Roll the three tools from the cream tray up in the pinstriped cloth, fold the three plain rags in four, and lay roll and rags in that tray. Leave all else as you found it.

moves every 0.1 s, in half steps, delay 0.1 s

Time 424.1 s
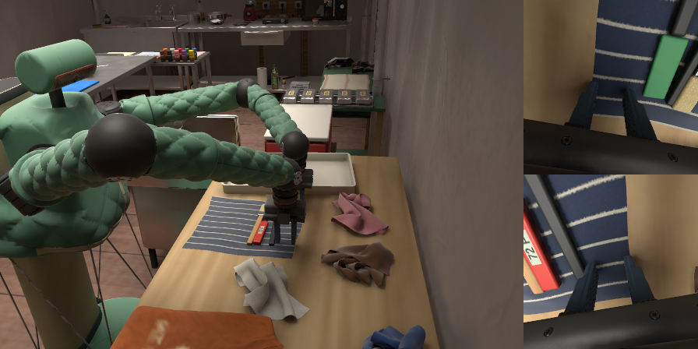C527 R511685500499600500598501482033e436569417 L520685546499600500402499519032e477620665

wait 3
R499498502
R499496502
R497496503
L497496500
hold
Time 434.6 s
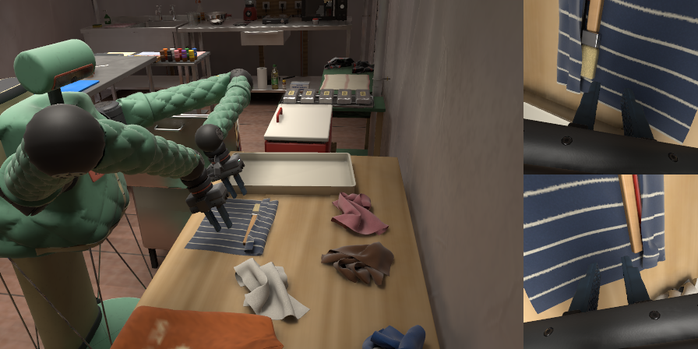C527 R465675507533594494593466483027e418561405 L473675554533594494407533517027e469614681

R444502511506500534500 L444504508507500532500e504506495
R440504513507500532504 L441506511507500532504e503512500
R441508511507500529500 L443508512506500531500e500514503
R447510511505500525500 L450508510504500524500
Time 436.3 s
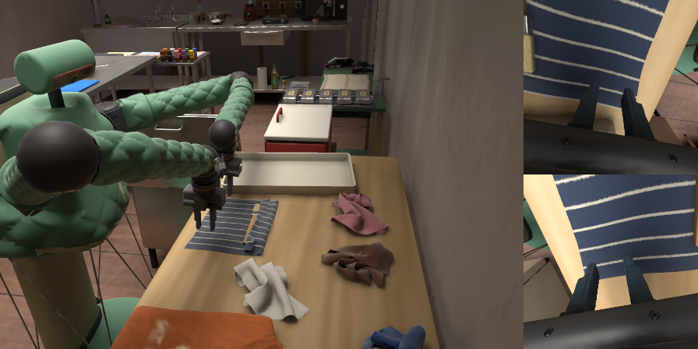C527 R456674506489599502598512482028e417567400 L465674557489599502402489519028e470617681

R561482473504500524500e524534496 L567484501504498524500
R560488475504500524500e530532507 L564488501504498524500
R560494472504500527500e534534510 L564492504505500528500
R558496471504500532500e541540513 L566494505506500531497
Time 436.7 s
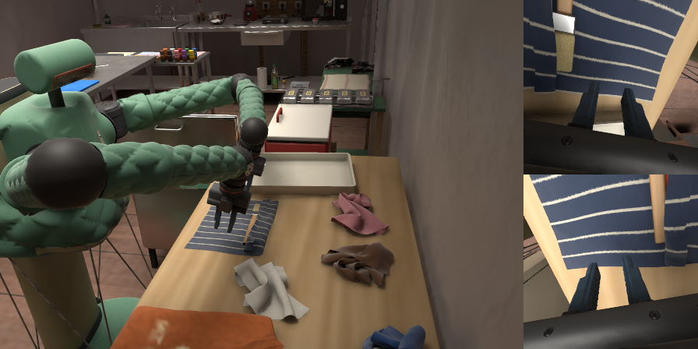C527 R469672500470595505594530483028e421573399 L480672557470595505406469517028e472619678

R560496469506500534497 L567496504506500534500
R560498469506500534500 L567498504506500534500
R557498472506500534500 L563500503506500534500e525510445
R552502478504500532500 L557502503506502531500e523486444
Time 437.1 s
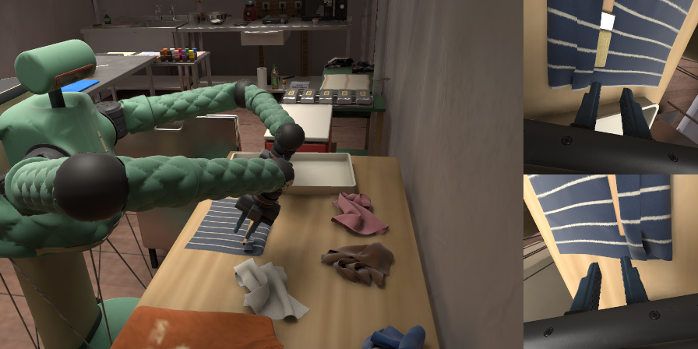C527 R483672493447584510583554485025e429581402 L494672557446584509417446515025e476622669

R545510483504500529500 L548508501505502528500e522474443
R537516487504500524497 L538516501505500525497e519480446
R522516492503500518500e543528533 L526518501504500517500e514494452
R513508497502500510500e531512531 L514508502502500510500e513498466
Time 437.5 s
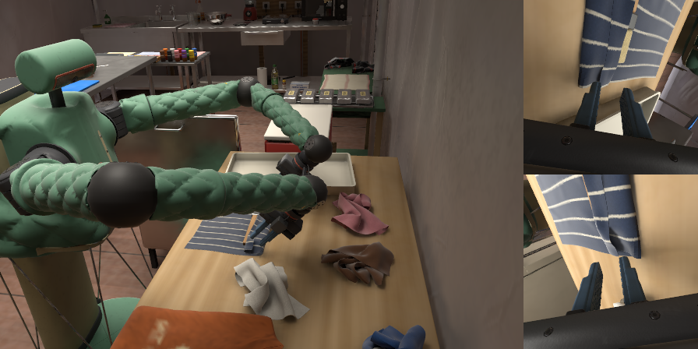C527 R491676490431572513570570487022e438587408 L504676557432572512429430513022e479616660

R504500501500500503500 Le508502478
L497498503
R499496502
hold
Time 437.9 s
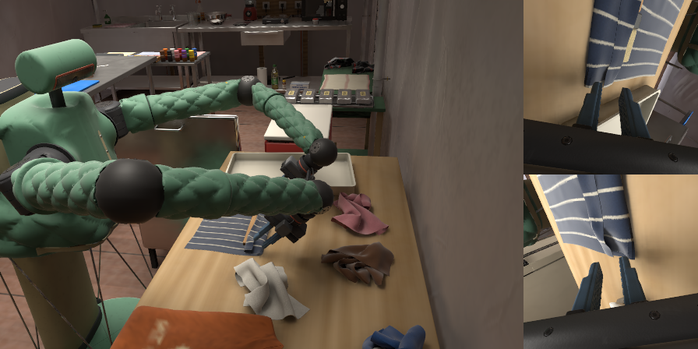C527 R492676490430571513569571487022e439586410 L504676557430571513431429513022e479615659

L500500500
hold
hold
hold
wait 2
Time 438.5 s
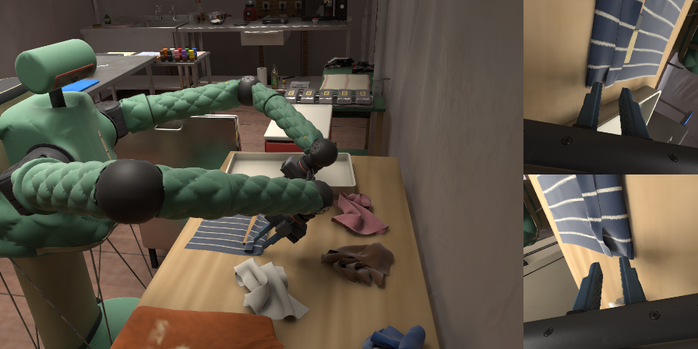C527 R492676490430571513569571487022e439586410 L505676557430571513431429513022e480616658

hold
R497496503
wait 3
L497498503
R496498502 L496498505500500497500
R493500502 L492502506499500494500
R490502502 L489504507499500494500
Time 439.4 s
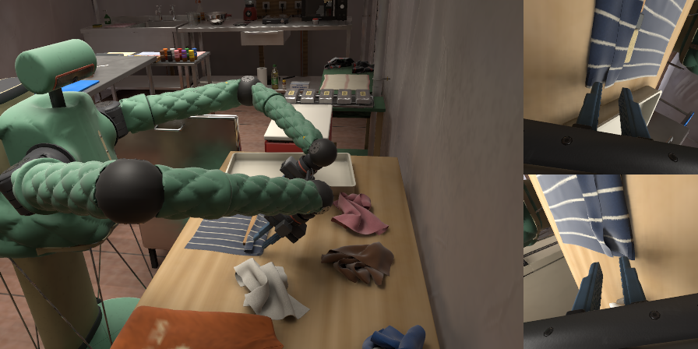C527 R492676490430571513569571487022e438586409 L504677558432572513429431513022e479615660

R489504504 L489506507498500493500
R488506505 L491506508498500493500
R488506505 L490506509498500493500
R489506504 L488508508499500492500
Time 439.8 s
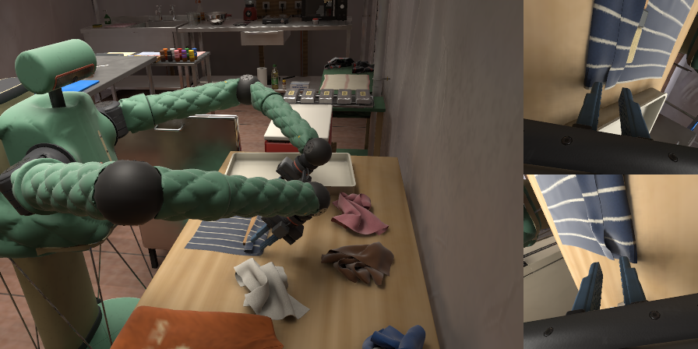C527 R489678491431571513570571487022e438587409 L502679559435575512426434514022e478615663

R487506503 L488508505499500492500
R487508503 L488508505498500493500
R487508503e512508510 L489510507498500496500
R488508505e513504513 L489510507500500497500
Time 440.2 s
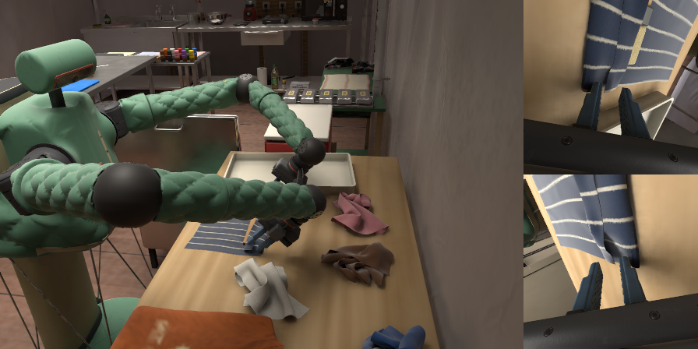C527 R487680491430571513569571487022e438587408 L500681560439579511423438514022e477615665

R486504504e511508509 L488506505
R485500503 L486500504
R485496503 L486496504
R486496504 L487496503
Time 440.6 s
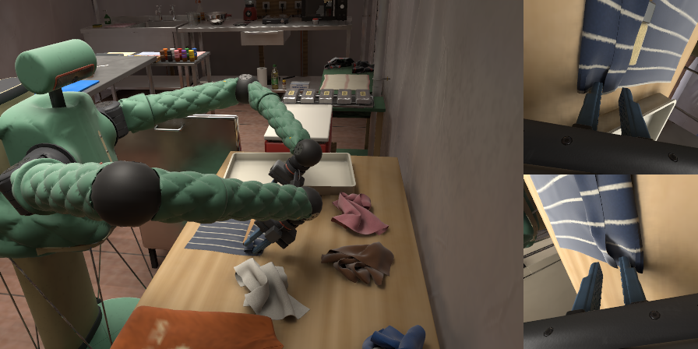C527 R484681491430571513570571487022e437586408 L497682561440579512422439514022e476616667

R489498504 L490498502
R492498504 L493498502
hold
hold
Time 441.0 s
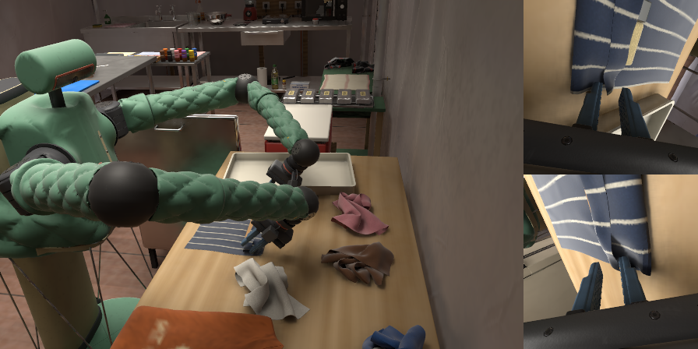C527 R483681492430571513570571487022e437586407 L496682561440579511422439514022e476616667

hold
R499498502500500500495 L497500503500500500495
R499500502500500500489 L497502503500500500489
R500502503 L496502502
R502502501500500500496 L497502500500500500485
R500502500
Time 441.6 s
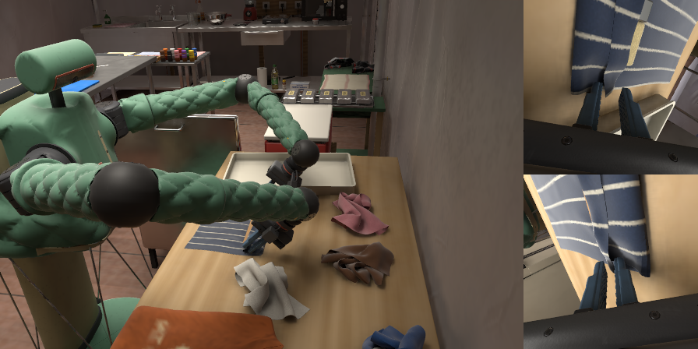C527 R483682492430571513569571487005e437587408 L496683561440579512422438514012e476616668

R500502500 L496500502
R499500502
hold
R497496503500500500495 L499498502498500499495
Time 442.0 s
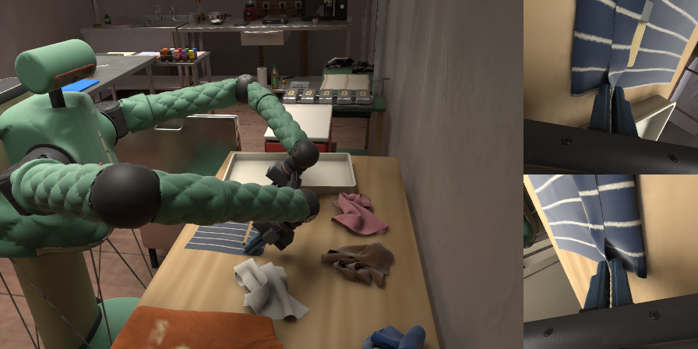C527 R483683492430571513569571487005e437587408 L496683561439579512423438514004e476616668

R499496502
L499498502500500500500
hold
hold
hold
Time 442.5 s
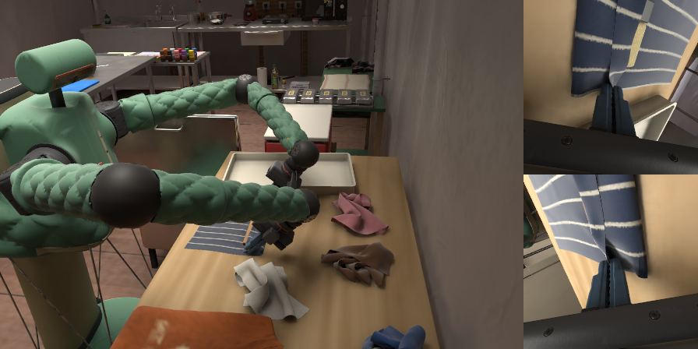C527 R484683492430570513569571487002e437587408 L496683561440579511422439514001e476617668

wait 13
R497494500498500496500 L497494503498500499500
R497490500498500493500 L499490502498500496500
R497482500497500487500 L500484503498500490500
R497478500496500483500 L500478503499500486500e496482505
R497476500497500479500 L499476504497500482500e495478506
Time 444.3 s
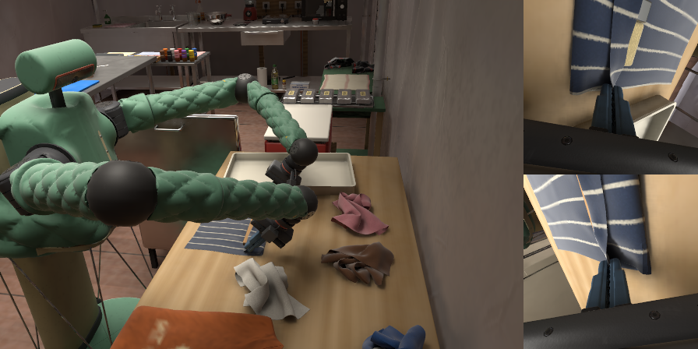C527 R483681491435575512574566486002e434583406 L496682561444582510420443515001e475613670

R498478499496500476500 L497476503495500481500
R497480500495500475500 L499478504495500481500
R494482501493500474500 L497480503497500479500
R493484502495500472500 L495484503497500479500
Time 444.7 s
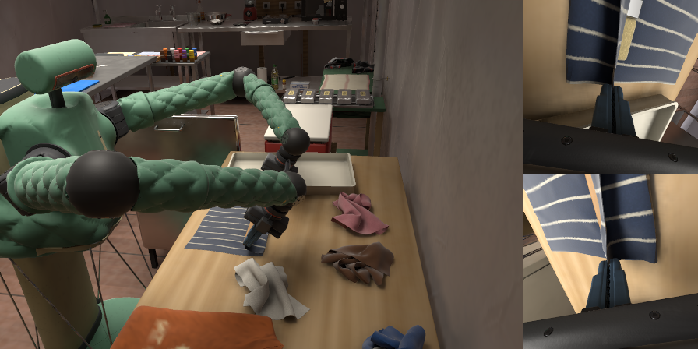C527 R483677491449586509584552484002e428577403 L496677562456589508412455516001e472609674

R490486502496500473500 L492484504495500478500
R490488502495500475500 L492488504495500478500
R490492502495500475500 L491490505495500478500
R490496502495500475500 L491496505495500478500
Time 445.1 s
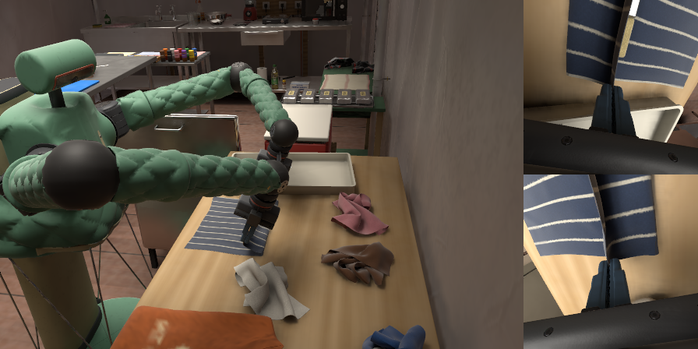C527 R482675491465593506592536483002e423573401 L495675562469595506407469518001e470606677

R489498501496500473500 L492498504495500478500
R489498501496500473500 L489498504495500478500e490490515
R489498501495500475500 L487500503496500476500
R487500503495500475500 L486500504496500476500
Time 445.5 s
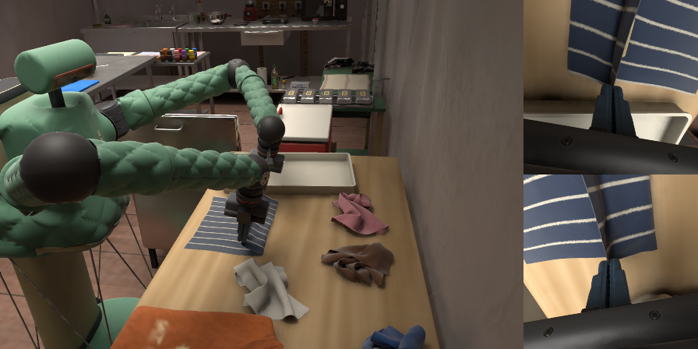C527 R480675491485599503597515482002e416568398 L493675563487599502403487518001e467602683

R486502504495500475500 L486502504495500478500
R486502504495500478500 L488504505497500479500
R487502503495500481500e496498499 L489504504497500482500
R490502502497500485500 L490502502497500487500
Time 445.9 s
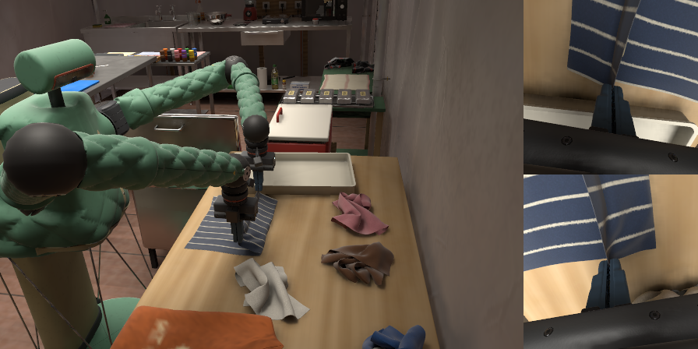C527 R477676492503600499598497482002e412565397 L490676563503600500402503519001e464601686

R494502501498500490500 L493502502498500493500
L496500502498500496500
hold
hold
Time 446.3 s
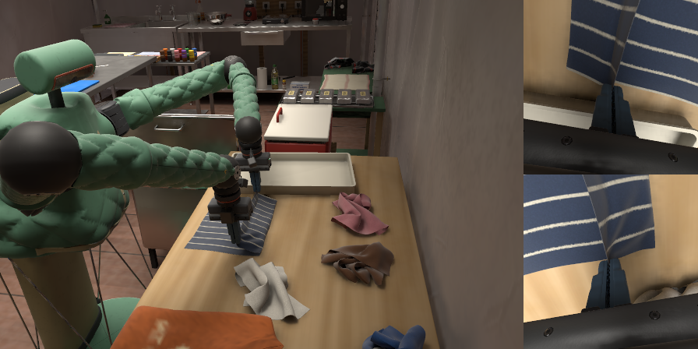C527 R476677492508600498598491481002e412565397 L489677563508600498402509519001e464602687

R496498502500500497500 L497498500500500497500
R494500501498500493500 L496500502499500494500
R492504501497500487500 L493506502499500489500
R492510501497500482500 L493510502497498482500
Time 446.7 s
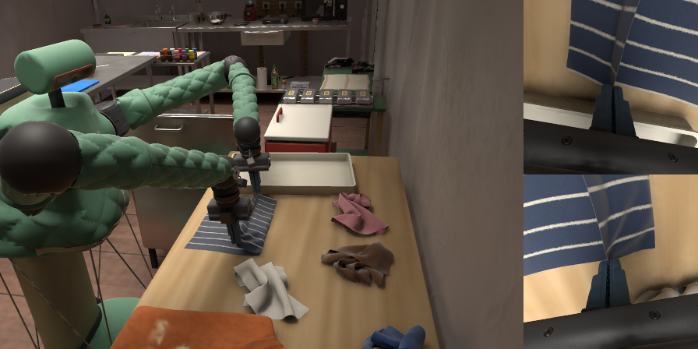C527 R476677492512599497598488482002e411564397 L489677563511599498402511519001e463602688

R494514501497500479500 L493514502497498479500
R496518502495500478500 L496518502495500478500e499508504
R496520502495500481500 L499520502497500479500
R499518502497500482500 L499518502497500482500
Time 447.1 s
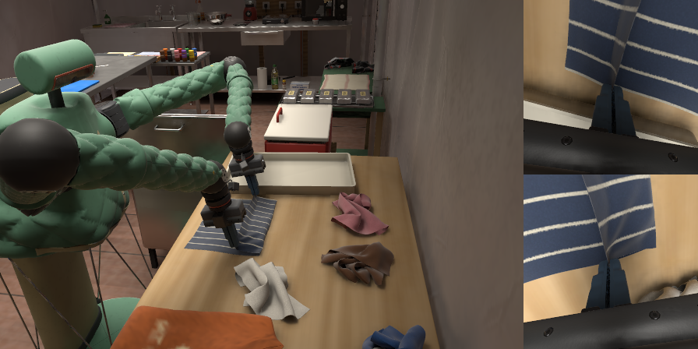C527 R475681492526596495595473482002e412564398 L488681564526596495405527517001e463603689

R499512502499500489500 L497514500499500489500
R497506500498500493500 L497508500498500493500
R497502500
L499498502
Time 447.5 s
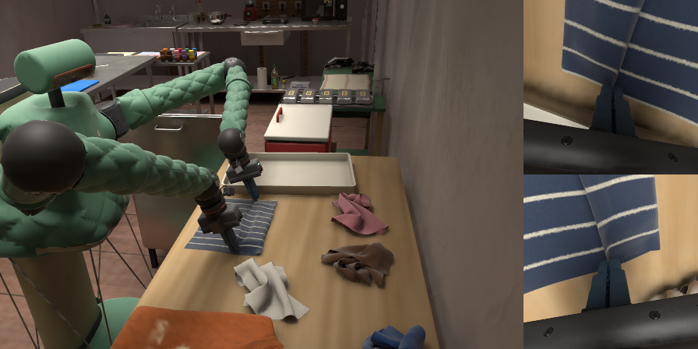C527 R475684492533594493592466483002e413565398 L488684563533594494407534517001e463605690

hold
L499498502501500498500
hold
hold
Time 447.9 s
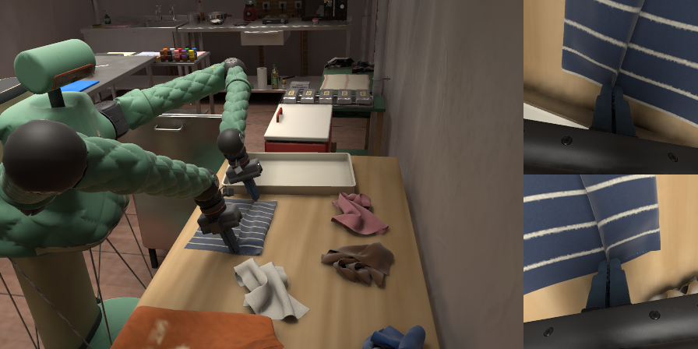C527 R475684492533594493592466483002e413565398 L488684563534594494408534517001e463604689

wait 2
R497496500501500498510 L499496502500500500510
R497496500501500498507 L499496502500500500508
hold
R499498502
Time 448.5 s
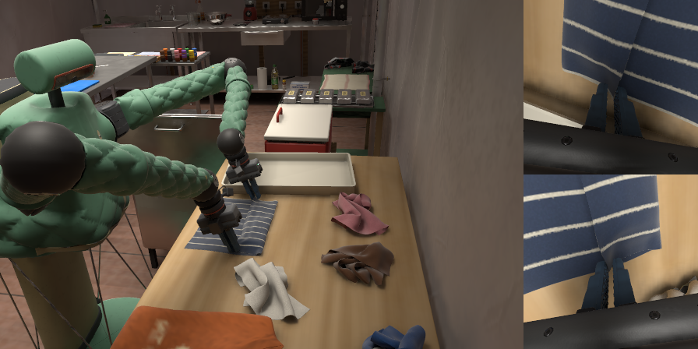C527 R475684492534594494592465482007e413565398 L488684564534594494408534517011e463604689

hold
hold
L497498500
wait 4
R496490502 L496492502
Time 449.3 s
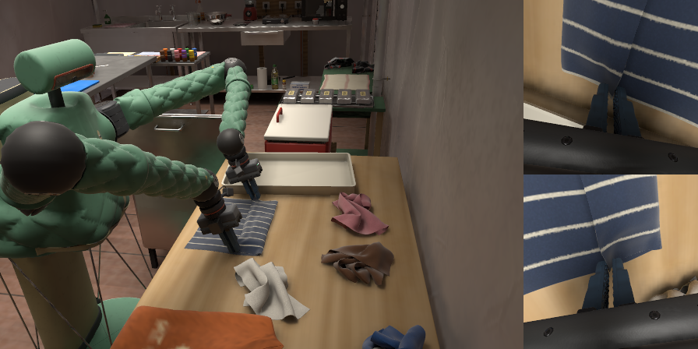C527 R475684492534594494592465482007e413565398 L488684564534594494408534517009e463604689

R490484502499500502503 L492484504500500500505
R481474505499498504500e496496499 L482474503500502503500
R474468509501498506512 L470468501499502507510
R463466519503500513500 L457466493501500514500
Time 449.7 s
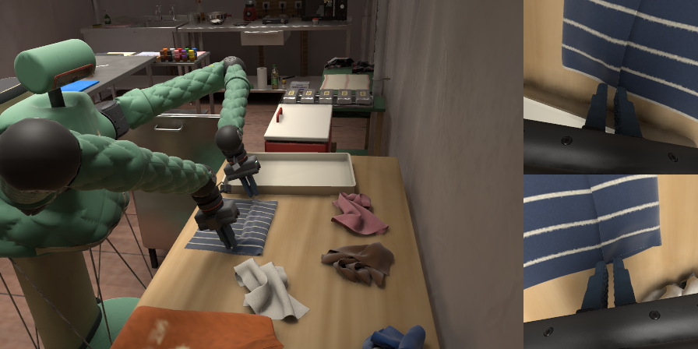C527 R471679493532595494593468483019e410563397 L485679564531595494407532518019e462602690

R454468530503500518506 L445470485503500518507
R449476536503500521500 L440476481503500521500e513484472
R448486537503500521500 L437486482503500521500e514488470
R448494535503500518500 L439494486503500518500
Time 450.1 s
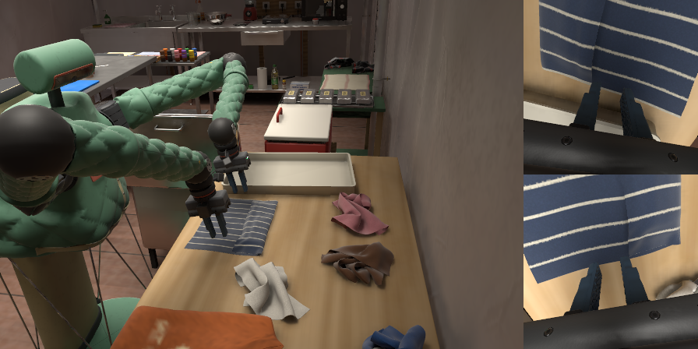C527 R461675500518598496597482482025e410558400 L473675560518598496403518518026e464598686

R446500533504500517505 L438500487503500515504
R446508533503500515500 L437508492503500515500
R443512534503500515500e533510520 L435512493503500515500
R446516530501500514500e534514515 L443516494503500513500
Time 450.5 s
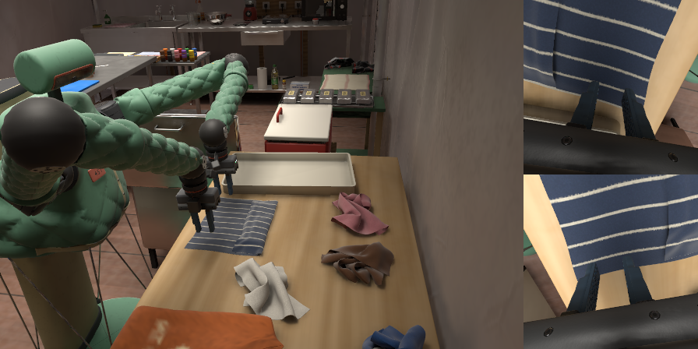C527 R450676507506600498598493482030e414557404 L459677558506600499402506518030e466599682

R455518523501500511500 L450518495502500510500
R467516517502500507500 L461516496501500508500
R478510511502500504503 L477510499501500506503e505508494
R488502505 L489502501
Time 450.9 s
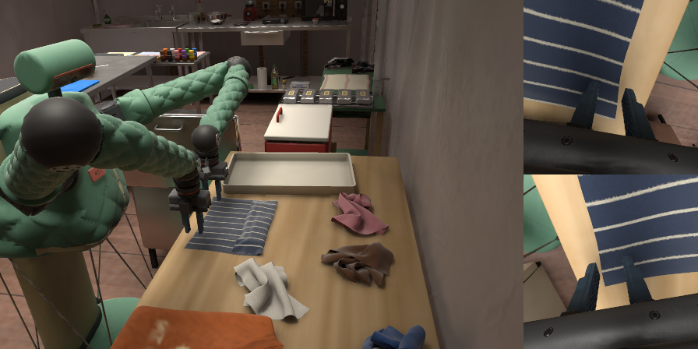C527 R443680510500600499598499482030e418559407 L452680557500600500402500519030e468601679

R495498503 L494498501
hold
hold
hold
hold
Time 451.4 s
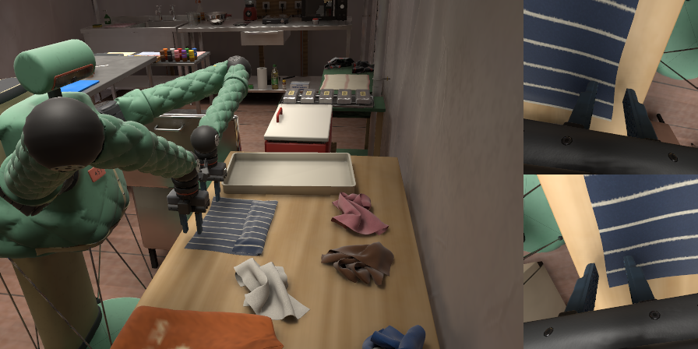C527 R442680511500600499598500482033e418559407 L451680557500600500402500519033e468601679

R497500500500500500497 L499500502500500500497
R497504500500500500493 L496504502500500500494
R496510502 L496510502
R493514502502500501491 L494514501500500500495
R493516502 L494514501
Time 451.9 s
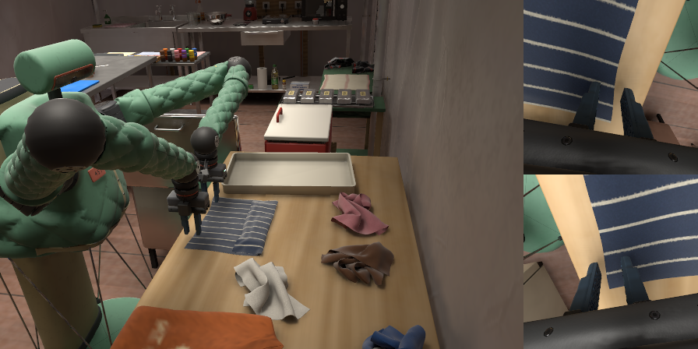C527 R442682511500600500598500482026e419559407 L451682557500600500402500519027e469602679

R493514502 L494514501
R493510502 L494510501
R496506502 L496506502
hold
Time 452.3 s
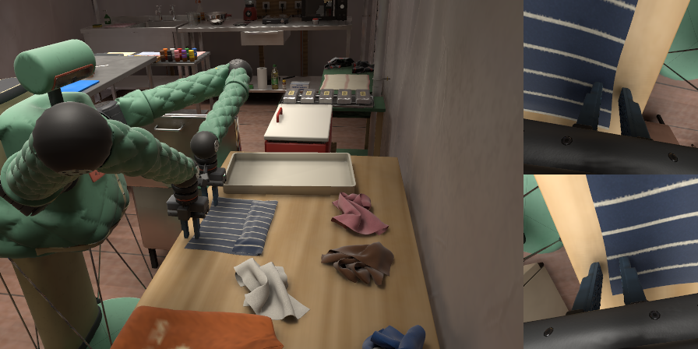C527 R441685511499600500598501482023e421561408 L450685557500600500402500519022e469604678

hold
L497498500
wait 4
R497500500 L499500502
R497504500 L499502502
R499504502 L497504500
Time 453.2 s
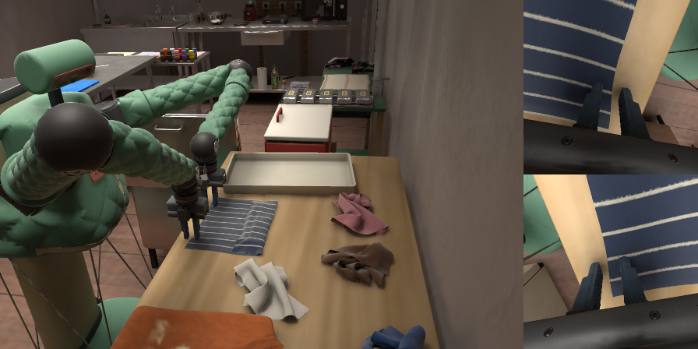C527 R441686511499600500598501482023e422561408 L450686557500600500402500519022e469604678

R499502502
L499504502
R499504502500502500493 L500504500500500500494
R502502501 L500502500
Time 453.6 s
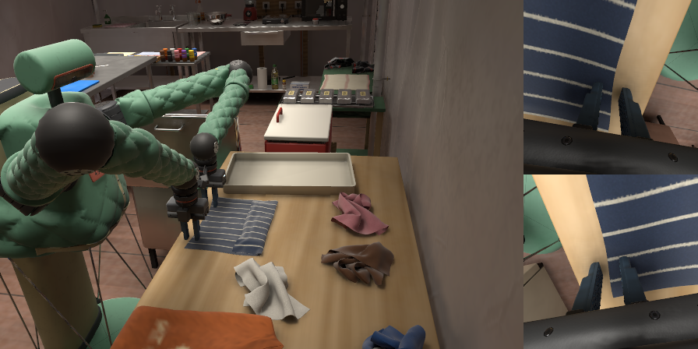C527 R441686511500600500598500482023e422561408 L450686557500600500402500519022e470605678

R502502501500500500489 L503502500500500500489
R502502501
R503502500500500500496 L502502501502500501496
L503502500
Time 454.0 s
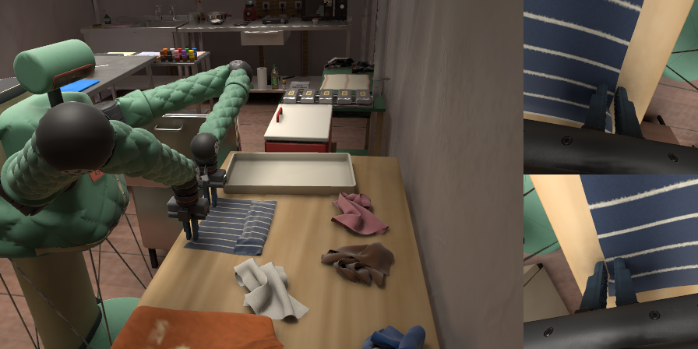C527 R442686511500600500598500482006e422561408 L450686557500600500402500519005e470605678

R503502500 L503502500500500500495
R503502500 L504502501
R503502500
R500502500500500500490
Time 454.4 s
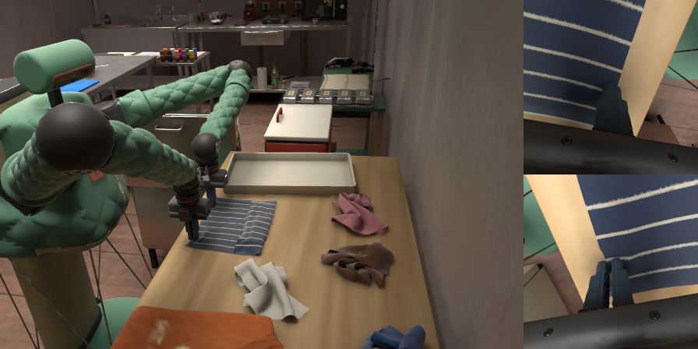C527 R442686511500600500598500481006e422561408 L451686557500600500402500519000e470605678

L500502500
hold
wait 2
L499498502
L500496500500498500510
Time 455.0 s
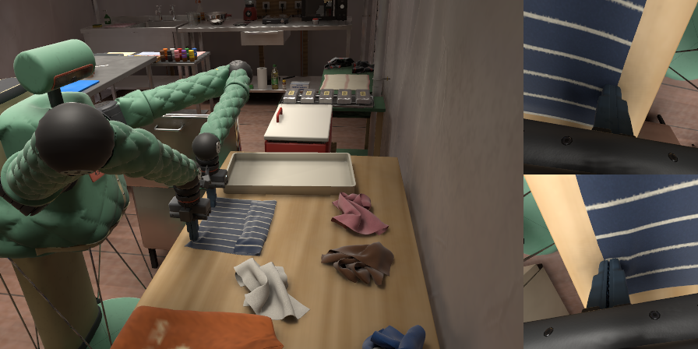C527 R443686511500600500598500481001e422561408 L451686557500600500402500519000e470605678

L499494502498498499507
L497492503498500499512
L495492509
L494494513500500500518
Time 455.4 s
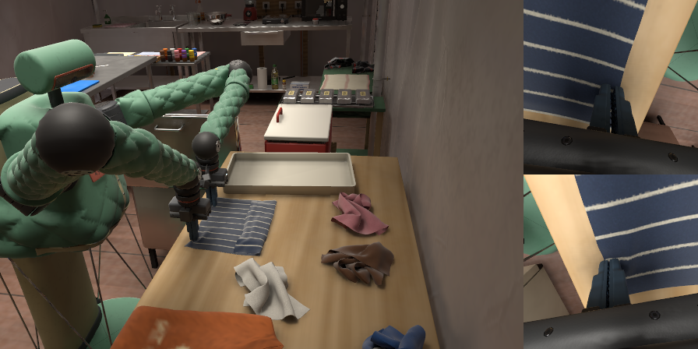C527 R443686511500600500598500481001e422561408 L451685558500600500402500518018e469604679

L494498513
L497502510
L498504506
L497502503
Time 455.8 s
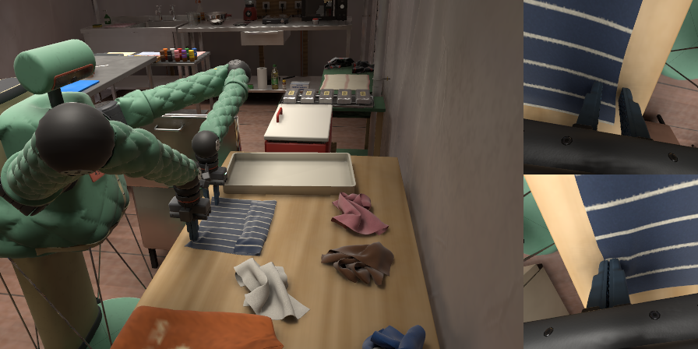C527 R443686511500600500598500481001e422561408 L451686560500600500402500518022e468605682

hold
hold
L497498500
L497500500
L497502500
L499504502
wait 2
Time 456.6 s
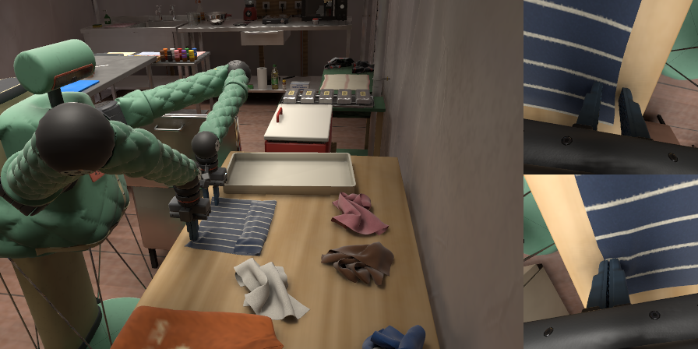C527 R443686511500600500598500481001e422561408 L451686560500600500402500518022e468605682

L500502500500500500495
hold
L500502500500500500489
L503502500
L503502500502500501496
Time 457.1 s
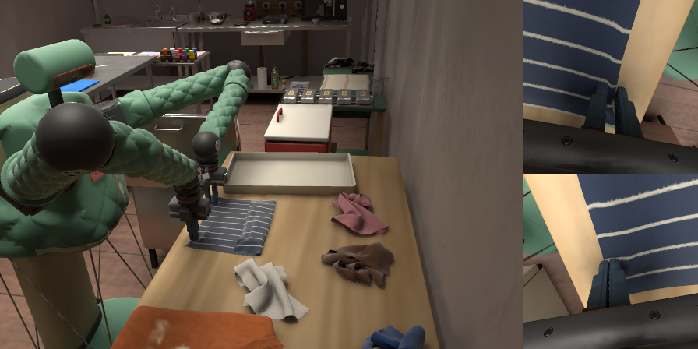C527 R443686511500600500598500481001e422561408 L451686560501600499402501518011e468606682

L503502500
L502502501500500500495
L502504501
L502502501
